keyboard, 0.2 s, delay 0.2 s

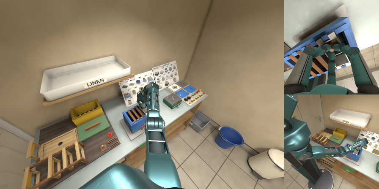R 6 620 539, -1 100 2, 91 2 -41, 9, tips 0 -12 153, 12 7 152, -11 6 152. Base. Head 55 42. Camera 1641, 0 67 74, 100 0 0

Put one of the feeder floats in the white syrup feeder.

> x9 thumb 0 -3 2 index 4 3 3 middle -3 2 2
